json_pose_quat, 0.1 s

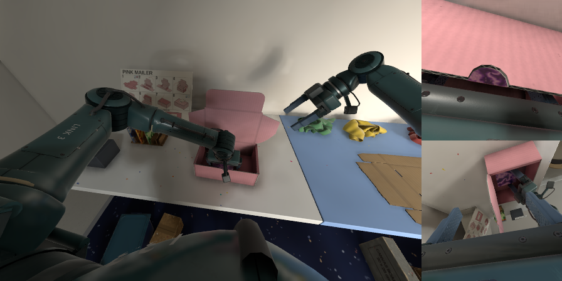R 585 -163 224, -6 61 -79, -100 -3 5, 108. L 491 51 18, 38 1 -93, -3 100 0, 107. Base. Head 13 42. Camera 109 18 494, 72 17 -67, 23 -97 0
{"right": {"position": [0.585, -0.163, 0.224], "rotation": [0.209, -0.673, 0.664, 0.250], "gripper": 0.108}, "left": {"position": [0.491, 0.051, 0.018], "rotation": [0.193, -0.017, 0.981, 0.002], "gripper": 0.107}, "base": [0.000, 0.000, 0.000], "head": [0.228, 0.734]}

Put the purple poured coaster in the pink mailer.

{"right": {"position": [0.586, -0.163, 0.223], "rotation": [0.209, -0.673, 0.665, 0.250]}, "left": {"position": [0.485, 0.055, 0.032], "rotation": [0.186, -0.019, 0.982, 0.001], "gripper": 0.108}}
